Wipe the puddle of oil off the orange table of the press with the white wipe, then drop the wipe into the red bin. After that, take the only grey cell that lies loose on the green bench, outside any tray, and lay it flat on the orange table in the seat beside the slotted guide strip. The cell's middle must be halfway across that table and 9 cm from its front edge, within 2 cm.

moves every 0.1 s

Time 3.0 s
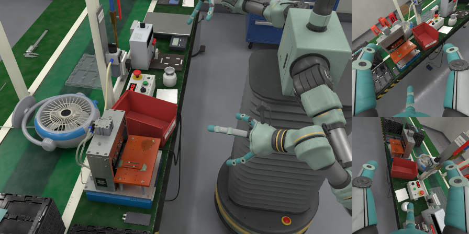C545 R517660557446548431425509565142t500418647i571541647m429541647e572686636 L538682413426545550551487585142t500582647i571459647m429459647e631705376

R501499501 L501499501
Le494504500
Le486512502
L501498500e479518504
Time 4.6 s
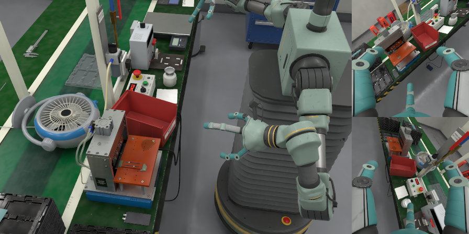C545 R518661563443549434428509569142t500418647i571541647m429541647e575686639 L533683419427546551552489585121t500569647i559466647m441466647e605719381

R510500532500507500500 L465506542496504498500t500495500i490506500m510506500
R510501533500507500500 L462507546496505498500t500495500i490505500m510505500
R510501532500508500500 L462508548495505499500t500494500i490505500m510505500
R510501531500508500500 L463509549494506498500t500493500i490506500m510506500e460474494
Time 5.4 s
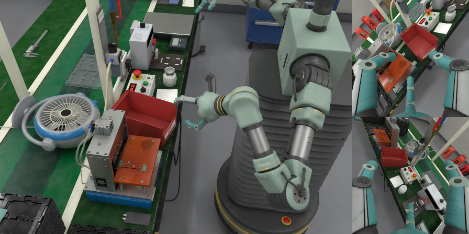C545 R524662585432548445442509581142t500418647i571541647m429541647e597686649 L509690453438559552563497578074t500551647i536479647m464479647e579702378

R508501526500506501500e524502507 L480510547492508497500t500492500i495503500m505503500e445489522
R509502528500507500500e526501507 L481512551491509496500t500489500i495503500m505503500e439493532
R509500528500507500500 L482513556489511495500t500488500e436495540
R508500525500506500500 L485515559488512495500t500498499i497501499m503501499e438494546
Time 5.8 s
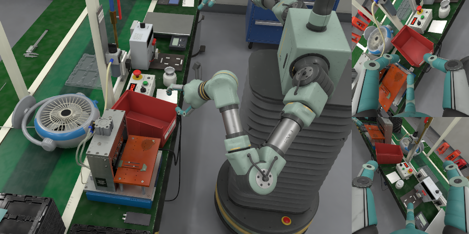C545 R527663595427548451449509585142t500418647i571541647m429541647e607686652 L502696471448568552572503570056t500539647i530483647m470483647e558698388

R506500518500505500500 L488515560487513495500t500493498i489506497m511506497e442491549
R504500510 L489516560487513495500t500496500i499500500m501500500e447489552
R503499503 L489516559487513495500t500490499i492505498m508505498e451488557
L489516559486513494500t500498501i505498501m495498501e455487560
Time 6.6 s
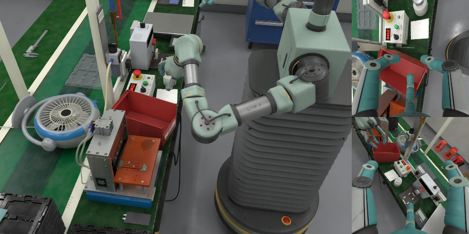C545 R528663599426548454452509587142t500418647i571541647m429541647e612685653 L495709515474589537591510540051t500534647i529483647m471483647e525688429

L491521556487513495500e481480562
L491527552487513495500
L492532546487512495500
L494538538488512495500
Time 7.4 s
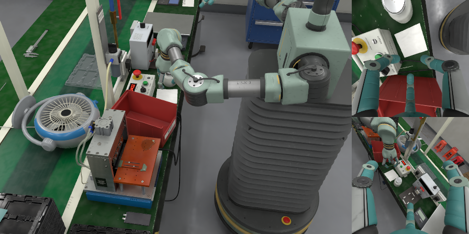C545 R528663599426548454452509587142t500418647i571541647m429541647e611685653 L490736542494599513599505509052t500534647i529483647m471483647e520684468

L499548514491509496500e509511541
L499545513492508497500
L499540511492507498500
L500530508494506498500
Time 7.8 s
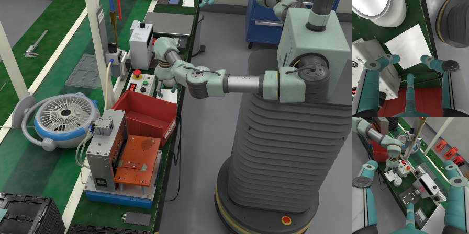C545 R528663599426548454452509587142t500418647i571541647m429541647e611685653 L490753547499600502600501499052t500534647i529483647m471483647e524688482

L500520505496504499500
hold
hold
hold
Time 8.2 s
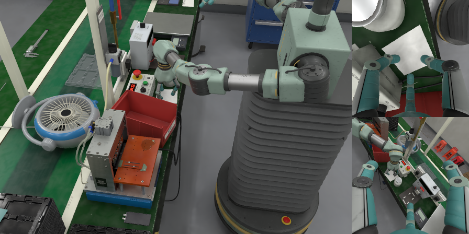C545 R528663599426548454452509587142t500418647i571541647m429541647e611685653 L490757548500600500600500496052t500534647i529483647m471483647e526689488

hold
hold
hold
hold
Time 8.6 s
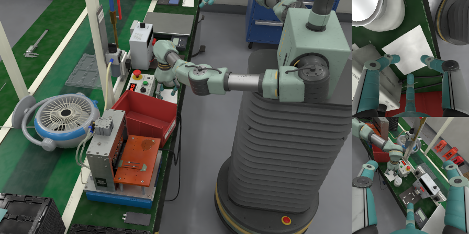C545 R528663599426548454451509587142t500418647i571541647m429541647e611685653 L490757548500600500600500496052t500534647i529483647m471483647e526689487

R502498498 L502498498
L503497498
hold
hold
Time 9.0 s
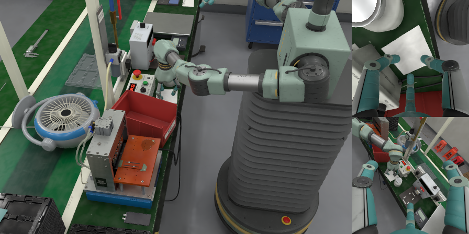C545 R528663599426548454451509587142t500418647i571541647m429541647e611685653 L490756548500600500600500496052t500534647i529483647m471483647e526689487

hold
R501498499
L502500499
L502502500
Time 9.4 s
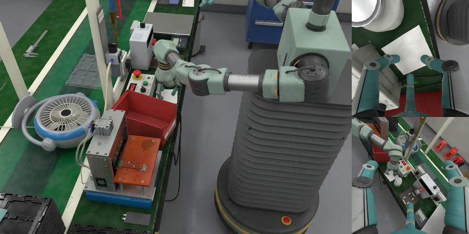C545 R528663599426548454451509587142t500418647i571541647m429541647e611685653 L490756548500600500600500496052t500534647i529483647m471483647e526689487

L503504501
L503505501
L503505501
L502505500
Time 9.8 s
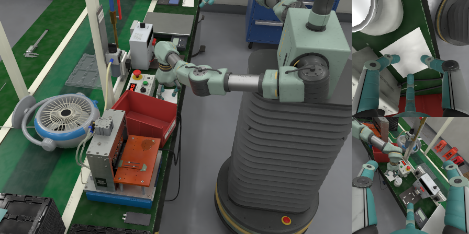C545 R528663599426548454452509587142t500418647i571541647m429541647e611685653 L491759549500600500600500496052t500534647i529483647m471483647e526690488

L501505499
L501505499
L501504499
L502504499
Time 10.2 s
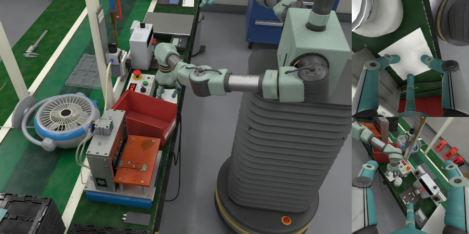C545 R528663599426548454452509587142t500418647i571541647m429541647e611685653 L491761549500600500600500496052t500534647i529483647m470483647e527692489

L501498499
hold
L501498499
hold
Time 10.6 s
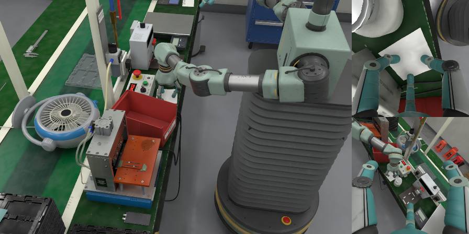C545 R528663599426548454452509587142t500418647i571541647m429541647e611685653 L491761549500600500600500496052t500534647i529483647m470483647e527691489

hold
hold
Lt500496500i497502500m503502500
L501502498t500495500i495503500m505503500
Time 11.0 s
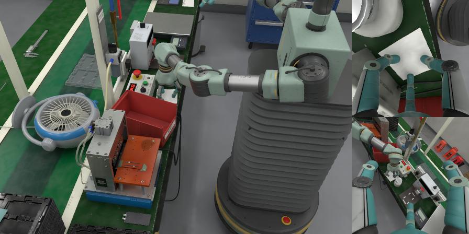C545 R528663599426548454452509587142t500418647i571541647m429541647e611685653 L491760549500600500600500496049t500532647i528484647m471484647e527691488

L501505498t500495500
L502507498500500499500t500495500i495503500m505502500
L502508498t500494500m506502500
L502507498i499500500m502500500
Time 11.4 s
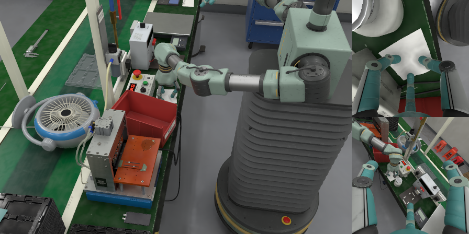C545 R529662599426548454451509587142t500418647i571541647m429541647e611685653 L490760549500600500600500496046t500529647i528484647m472484647e527691489

L502505498t500494499
Li495503498m505502498
L502504498t500487495i484510494m517509494
Lt500481491i474515487m527515487
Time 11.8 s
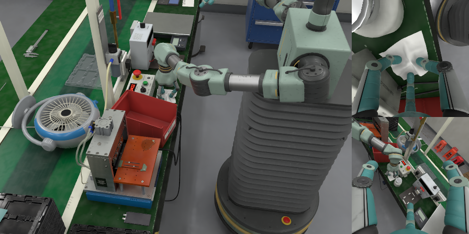C545 R528663599426548454452509587142t500418647i571541647m429541647e611685653 L491761549500600500600500496030t500520645i522488645m480488644e527691489

Lt500479490i471516485m528516485
Lt500484492i480511489m519511489
L501500498t500491496i488506495m511506495
L501501499t500491496
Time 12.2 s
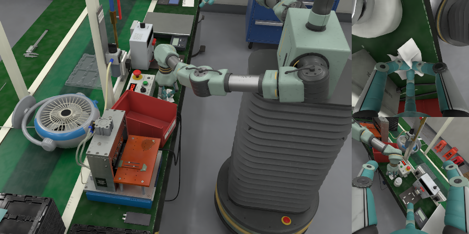C545 R528663599426548454451509587142t500418647i571541647m429541647e611685653 L491762549501600500600499496001t500509641i508496639m493496639e527692489

L501503499t500489495i487507493m513507493
L501504499t500485494i485508492m515508492
Li484508491m516508491
Lt500485493
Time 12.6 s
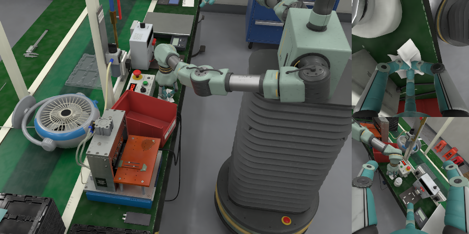C545 R528663599426548454451509587142t500418647i571541647m429541647e611685653 L491762549501600500600499496001t500508643i507496641m493496641e528692489

Lt500484491i483510489m517510489
L501504499
Li482511488
L501503499
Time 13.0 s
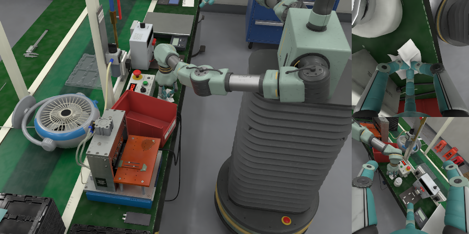C545 R528663599426548454451509587142t500418647i571541647m429541647e611685653 L491762549501600500600499496001t500508643i507495642m493495642e528692490

hold
Lm518511488
hold
hold
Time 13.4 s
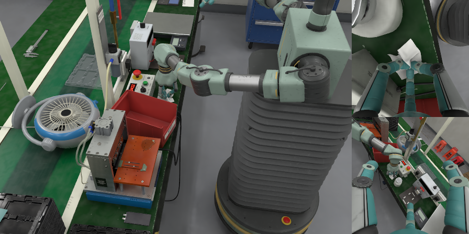C545 R528663599426548454452509587142t500418647i571541647m429541647e611685653 L491761549501600500600499496001t500508643i507495642m493495642e528692490

hold
hold
L502496499
L502489499
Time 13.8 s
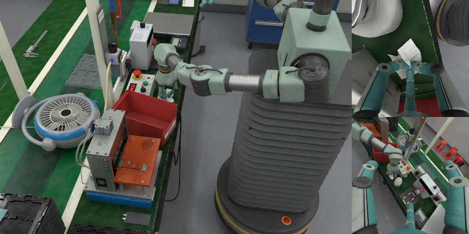C545 R528663599426548454452509587142t500418647i571541647m429541647e611685653 L491761549501600500600499496001t500508644i507496642m493495642e527692489

L502480498m518511487
L503472497
L506464495t500483490
L507460494
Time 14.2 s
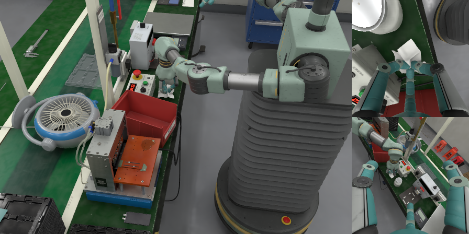C545 R528663599426548454451509587142t500418647i571541647m429541647e611685653 L492751548500600500600500496001t500508644i507496642m493495642e525687486

L507460494
L507463495
L506471495i481511486
L505479496
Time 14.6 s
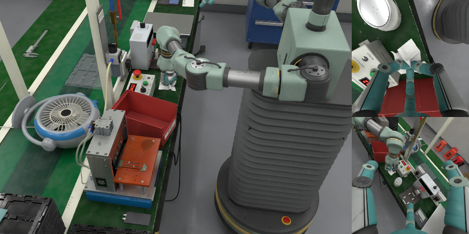C545 R528663599426548454451509587142t500418647i571541647m429541647e611685653 L494739546500600500600500496001t500508644i507495642m493495642e522679482

L503489497
hold
hold
hold
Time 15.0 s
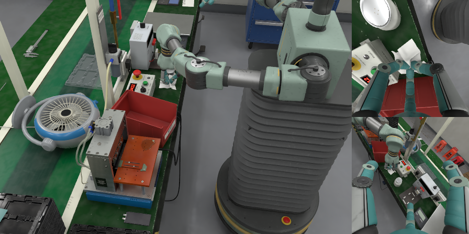C545 R528663599426548454452509587142t500418647i571541647m429541647e611685653 L494738546501600500600499496001t500508644i507495643m493495642e522677481

hold
hold
hold
hold
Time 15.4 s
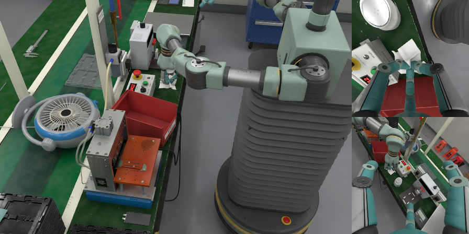C545 R528663599426548454451509587142t500418647i571541647m429541647e611685653 L494738546501600500600499496001t500508644i507495643m493495642e522677481

hold
hold
hold
hold
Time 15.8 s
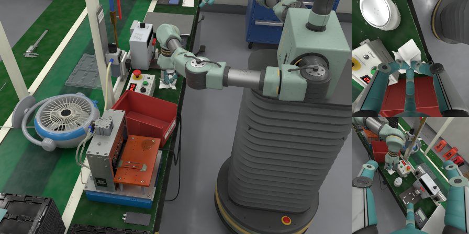C545 R528663599426548454451509587142t500418647i571541647m429541647e611685653 L494738546501600500600499496001t500508644i507495643m493495642e522677481

hold
hold
hold
hold
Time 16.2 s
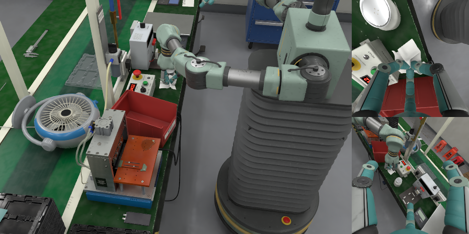C545 R528663599426548454452509587142t500418647i571541647m429541647e611685653 L494738546501600500600499496001t500508644i507495643m493495642e522677481

hold
hold
hold
hold
